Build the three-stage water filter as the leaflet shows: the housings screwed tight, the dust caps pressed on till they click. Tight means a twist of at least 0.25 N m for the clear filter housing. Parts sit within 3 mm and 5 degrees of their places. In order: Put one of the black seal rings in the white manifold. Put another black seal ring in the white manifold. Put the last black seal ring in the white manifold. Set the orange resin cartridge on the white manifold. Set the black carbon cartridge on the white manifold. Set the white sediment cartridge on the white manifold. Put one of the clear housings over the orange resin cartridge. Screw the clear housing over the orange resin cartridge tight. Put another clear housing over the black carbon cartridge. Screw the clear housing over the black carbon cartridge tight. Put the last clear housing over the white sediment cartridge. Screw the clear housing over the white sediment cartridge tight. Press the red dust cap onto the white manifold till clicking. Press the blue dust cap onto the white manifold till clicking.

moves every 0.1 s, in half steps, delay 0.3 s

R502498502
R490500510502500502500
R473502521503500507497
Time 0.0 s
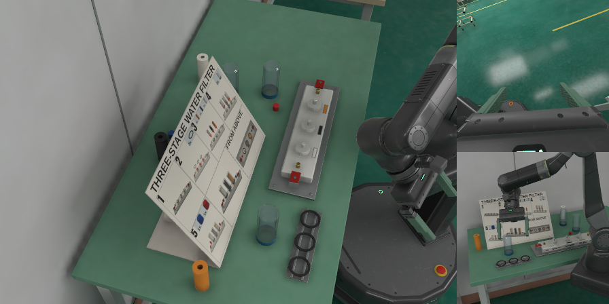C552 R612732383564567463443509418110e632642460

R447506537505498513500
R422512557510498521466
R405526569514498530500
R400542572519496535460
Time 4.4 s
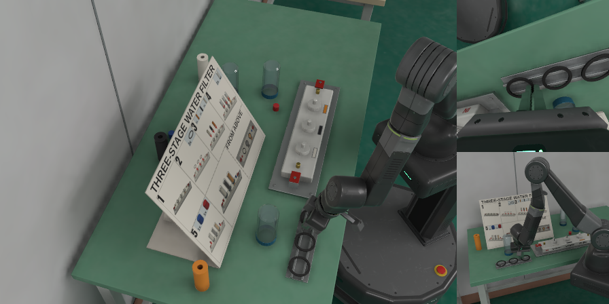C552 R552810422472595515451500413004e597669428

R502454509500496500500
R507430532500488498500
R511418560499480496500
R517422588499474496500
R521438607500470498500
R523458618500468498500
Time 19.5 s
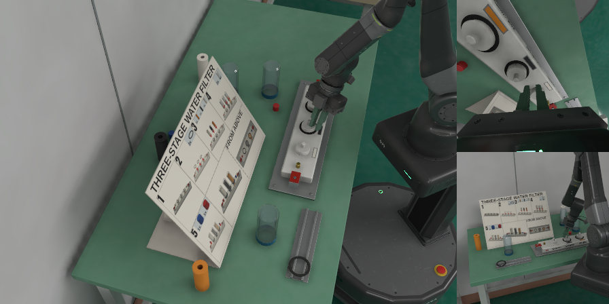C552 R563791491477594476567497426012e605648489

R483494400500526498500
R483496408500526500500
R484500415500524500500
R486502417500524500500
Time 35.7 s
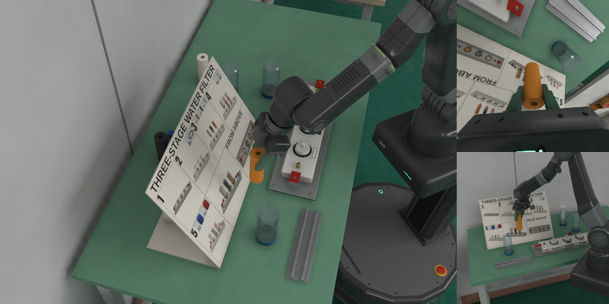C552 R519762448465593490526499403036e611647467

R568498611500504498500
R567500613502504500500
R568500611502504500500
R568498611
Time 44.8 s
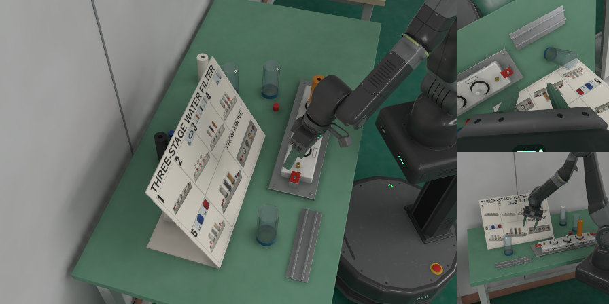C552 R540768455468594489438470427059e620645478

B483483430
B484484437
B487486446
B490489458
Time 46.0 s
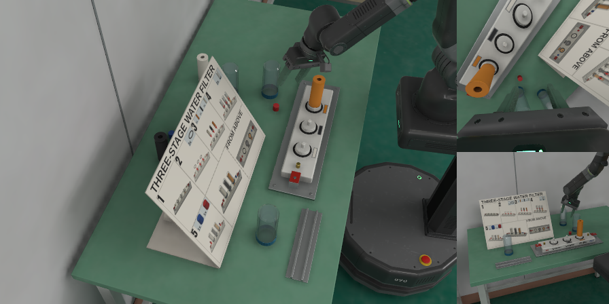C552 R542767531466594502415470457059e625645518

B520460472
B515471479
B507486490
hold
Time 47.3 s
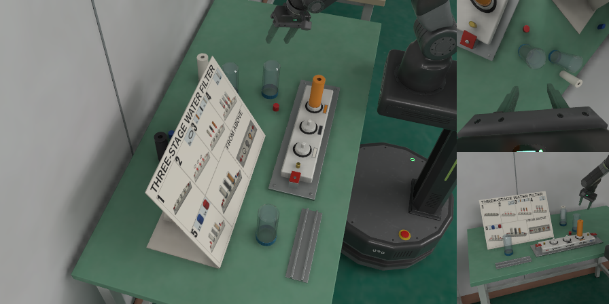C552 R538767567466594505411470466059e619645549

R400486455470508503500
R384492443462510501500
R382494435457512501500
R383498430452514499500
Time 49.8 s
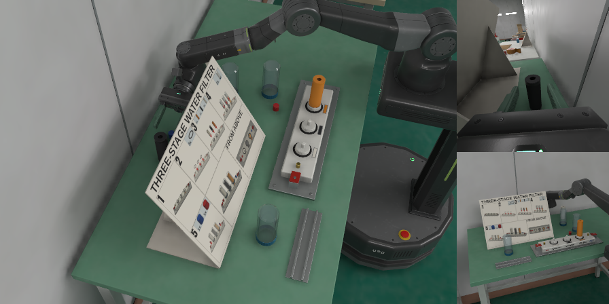C552 R451788491466524409406500535059e552723545

R482508451501500502500
R490516465
R497520486
R500512500
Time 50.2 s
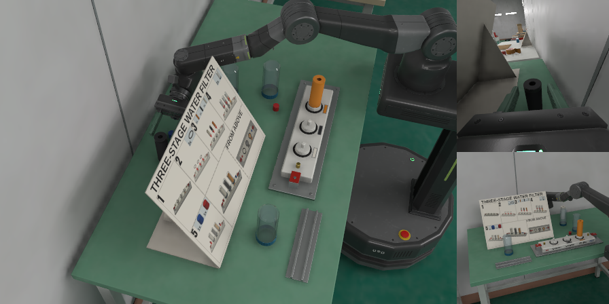C552 R447790482466524409406500535059e551729540

R503502501
hold
R503496501500500500460
R503498501500500500460
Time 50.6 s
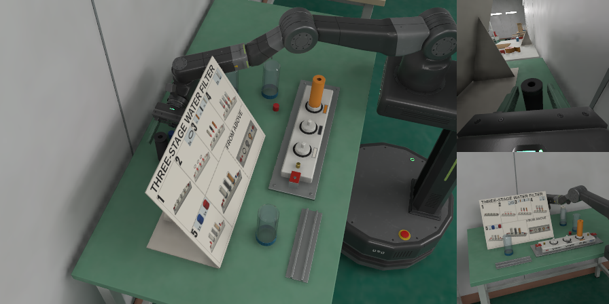C552 R447793480466524409406500535059e550733539

R503498501500500500460
hold
hold
R503498501498500501460
R503498501498500501490
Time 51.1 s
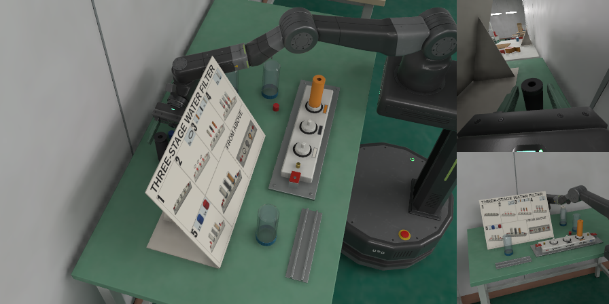C552 R447793480466525409406500535053e550733539

R504498503500500500490
R503498501500500500490
hold
hold
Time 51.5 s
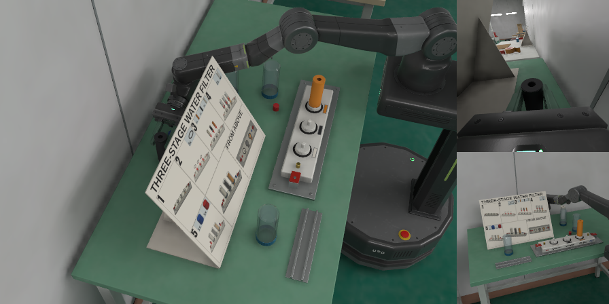C552 R447793480466524409406500535036e550733539

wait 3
R503478505502500504500
R502454512507498512500
R502420524517498532500
R503402535531496552500
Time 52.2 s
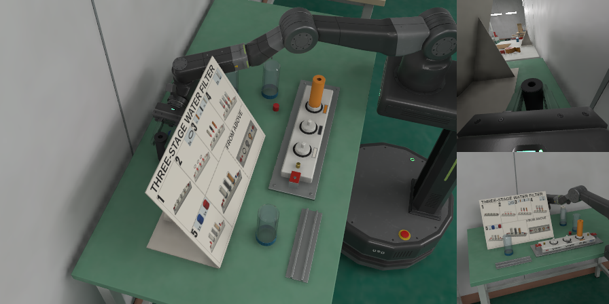C552 R447792480466525409406499535036e550732539

R504390532542492564500
R505394525548490570500
R505402513550488570500
R506410506553486567500
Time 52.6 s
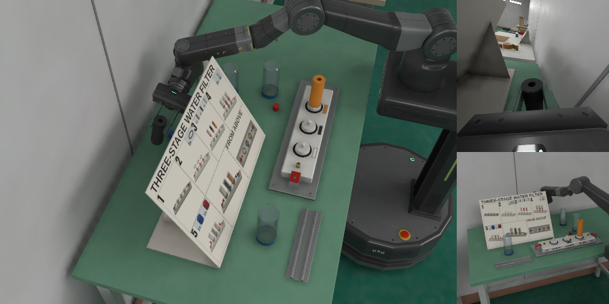C552 R447773486459530414412461528036e555712540

R507416501555484566500
R509420500556484565500
R510424497557484562500
R512426493558482559500
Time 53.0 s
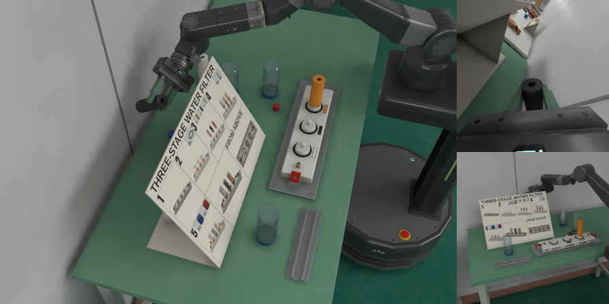C552 R447754487450538422443418496036e564693538

R515430494560480558500
R517432493561478557500
R518434492563478556500
R521436493564478554500
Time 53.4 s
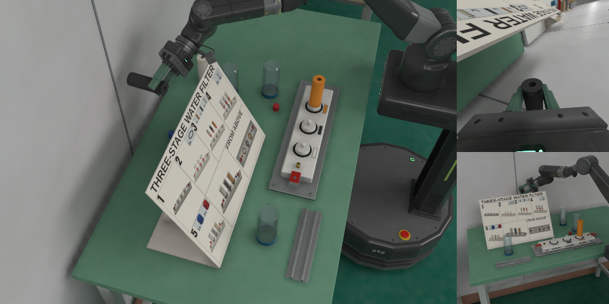C552 R449738486441545433487413453036e573680533

R526438493567478550500
R530440492568476549500
R536446491569476546500
R542452493568476545500
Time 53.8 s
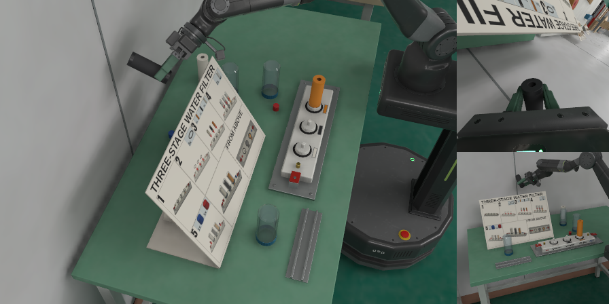C552 R453725484432548445528447420036e583670529

R551464493572476543500
R559478495572476540500
R562490496570476536500
R559496499567478534500
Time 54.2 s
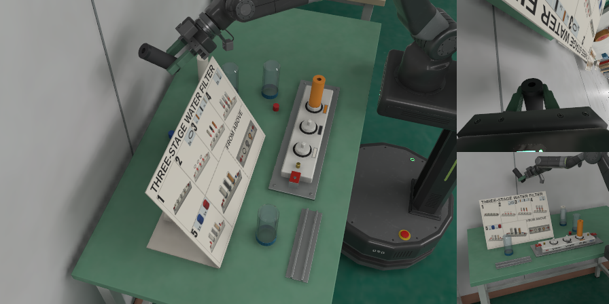C552 R462716483425550457552506415036e595661525

R550498500557482528500
R538498499546486520500
R532498500538488515500
R531498503536488515500
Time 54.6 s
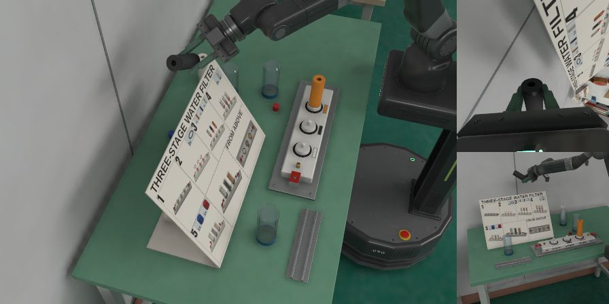C552 R474714482418549468557556440036e605655524

R536496503538488515500
R539496504544486517500
R540498503545486516500
R545498503551484518500
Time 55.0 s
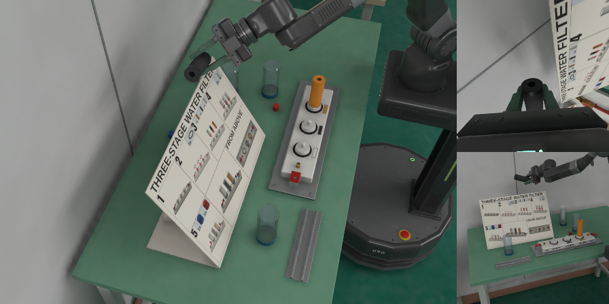C552 R481715482416547475554576464036e609652526

R557498505563482520500
R568496511573480521500
R573496512580478520500
R575498516581480519500
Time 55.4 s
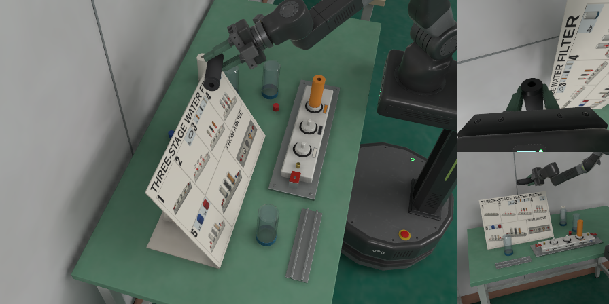C552 R490715483412544484544590504036e615649529

R577498519582482516500
R581496522584484515500
R584496524585484513500
R590498530584486511500
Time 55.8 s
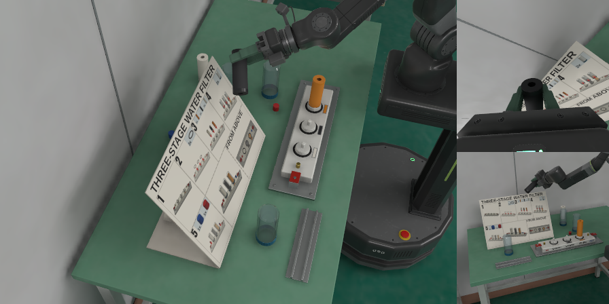C552 R506715486407538495527575561036e625645531

R595498536584488508500
R603502541576490506500
R608510546553494505500
R604528548529498502500
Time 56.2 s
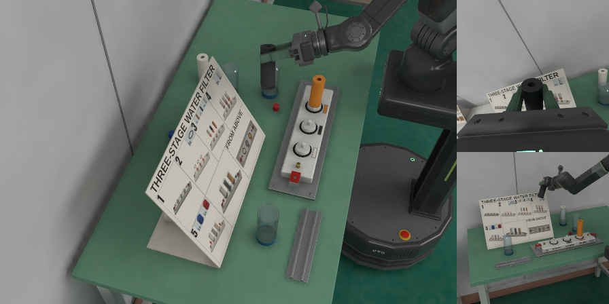C552 R525714492404529505513525596036e636641534

R588562543512500500500
R568594536
R547614527
R534622520
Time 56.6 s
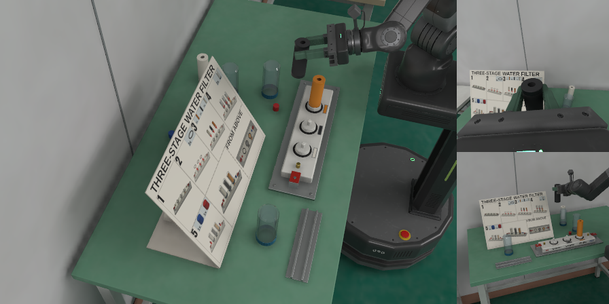C552 R547721501403524509509499600036e645639539

R525624516
R521624513
R516622509
R512610505
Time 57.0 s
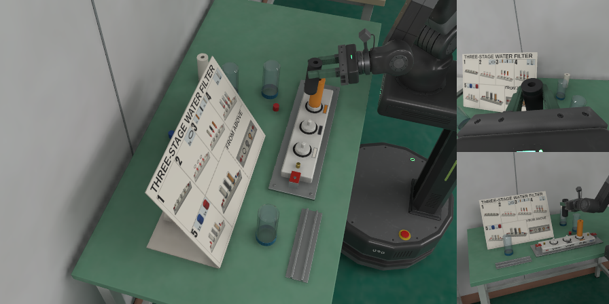C552 R555746505403524509509499600036e626646525

R506582503
R504552503
R502522504
hold
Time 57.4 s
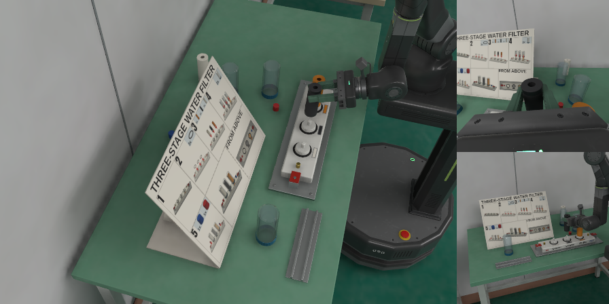C552 R557769506403524509510499600036e601665506

hold
hold
R503500501
R503506501
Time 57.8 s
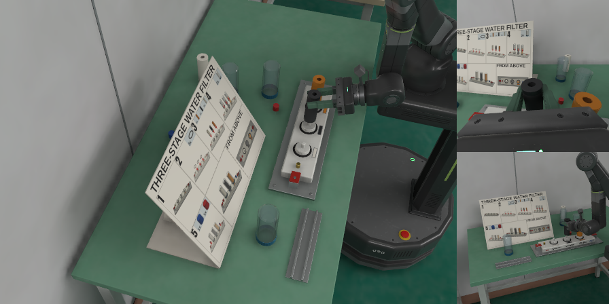C552 R558772506404525510510499600036e598668504

R501510502
R501510502
R501510502
R503510501
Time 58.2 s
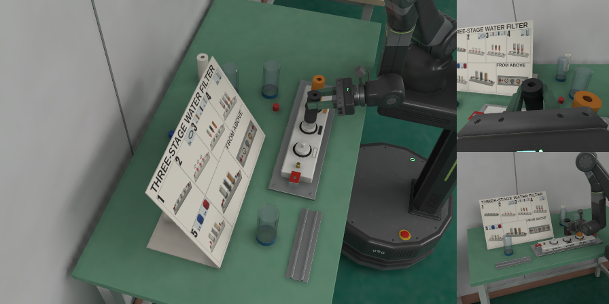C552 R558773506404525510510499600036e597669502

R501510502
R501510502499498498500
R501510502
R501510502
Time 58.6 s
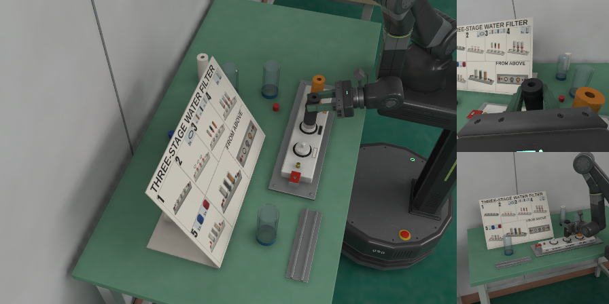C552 R558776506404525510510499600036e595672501

R501510502
R502510504
hold
R501502502
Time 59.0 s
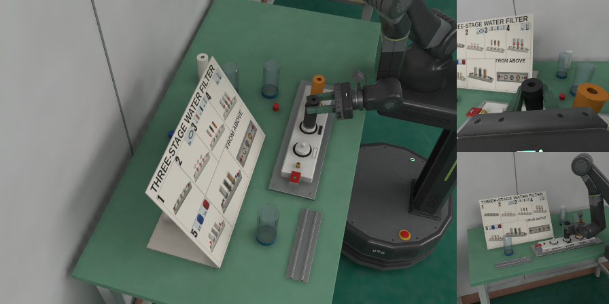C552 R557778506404525509509500600036e593675500

hold
hold
R501498502
hold
hold
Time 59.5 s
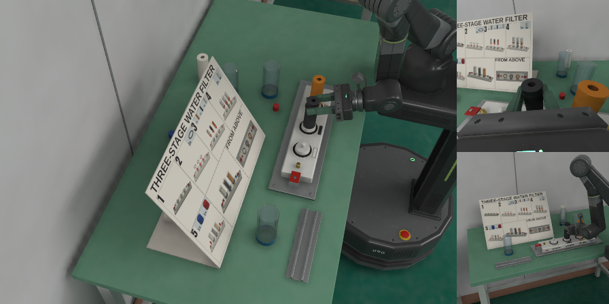C552 R558779506404525509509500600036e592676499

hold
R501500502500500500514
hold
hold
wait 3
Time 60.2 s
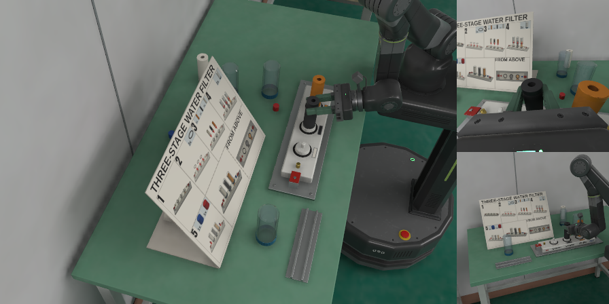C552 R558779506404525509509500600036e592676500

R503490501
R507472501
R508452502496502500500
R503436505483506498500
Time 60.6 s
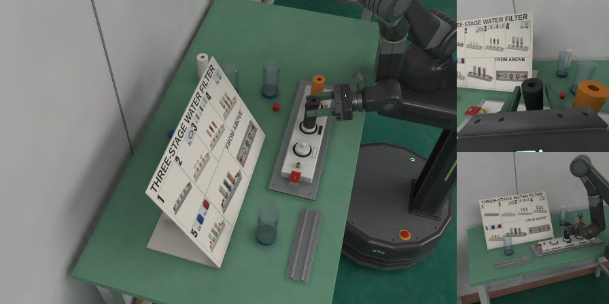C552 R557779506404526509509500600050e592675500

R491430512467510493500
R473438526447516491500
R458450539433524487500
R451464543428528485500
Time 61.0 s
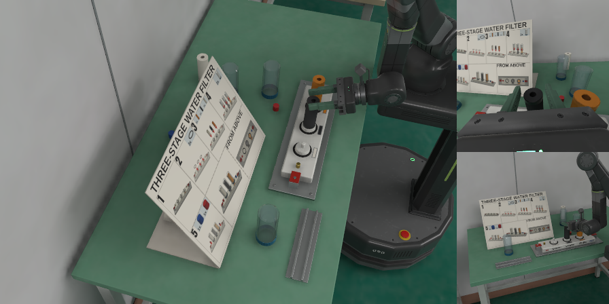C552 R558768507404528509512508599050e606659511

R452474540428530485500
R453482540430534484500
R455486539431536483503
R458490539434540484500
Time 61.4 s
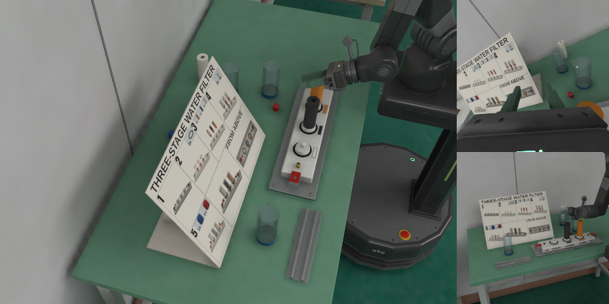C552 R549759514409541509531551580050e619646533

R460492538435542486504
R459494537437544485500
R459496537438548484500
R459498537441550485500
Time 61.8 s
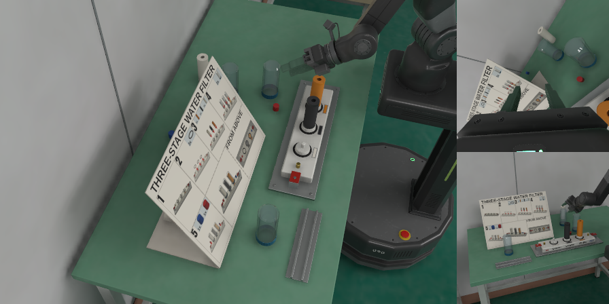C552 R538756523419558508558577527054e625643542

R462500535448548485503
R470500528459540488500
R476500522467534491500
R479500521472532490500
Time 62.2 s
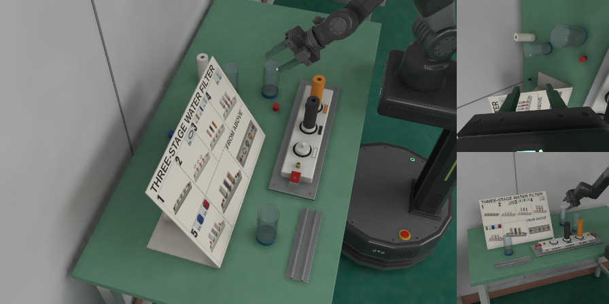C552 R530755530428569508567571478057e624643544

R478500522475532491500
R478502522475532491500
R479504523476534490500
R477504524474536489503
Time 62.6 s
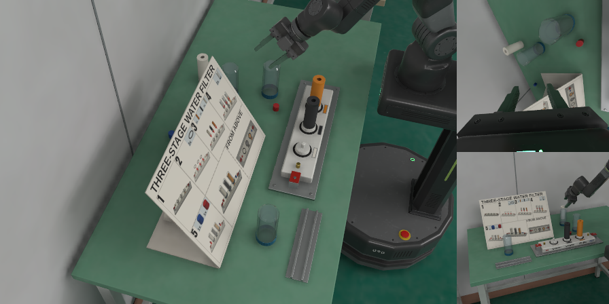C552 R524755535436577506562556445057e621644541

R469506531467548486500
R460508538461560483500
R451510543460566481500
R446514548463566482500
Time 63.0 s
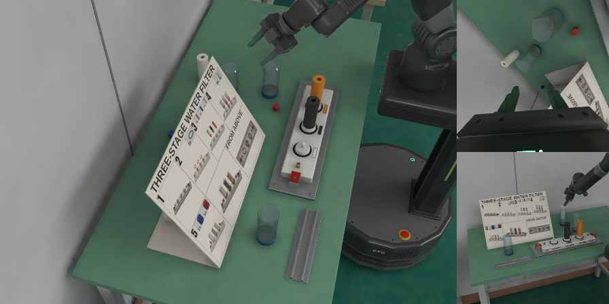C552 R518756540443582506547538421057e617646540

R437520555470560482500
R427526563476552486500
R418536571486532492500
R414548572
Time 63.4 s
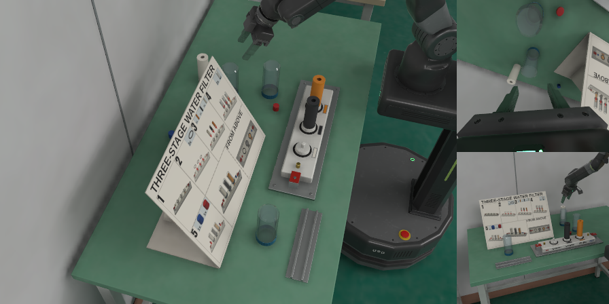C552 R507759549458591505507508401060e603653542

R420564567
R434572555
R459566534
R482550517
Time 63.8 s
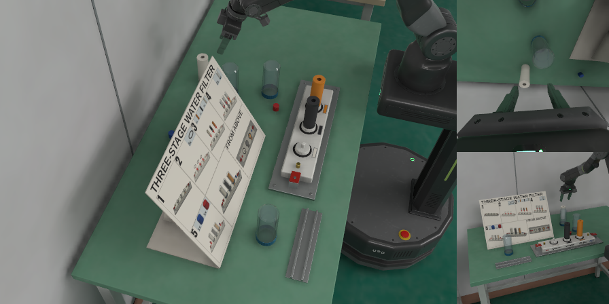C552 R488769564465593504488500401060e584666548

R498526505
hold
hold
hold
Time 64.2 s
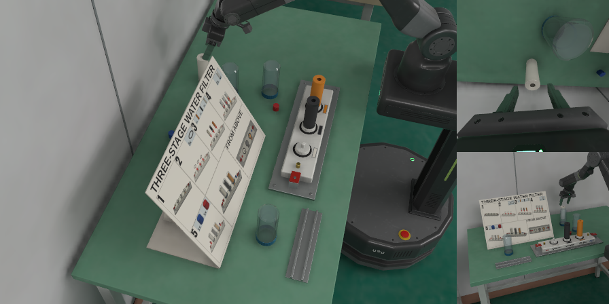C552 R480782570464593504488500401060e576675551

R491514500
R480530502
R477546504
R481550503
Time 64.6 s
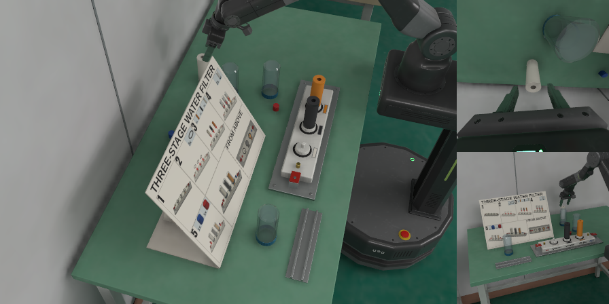C552 R480783570464593505488500401060e575676550

R489544501
R498532501
R503516501
R503504501
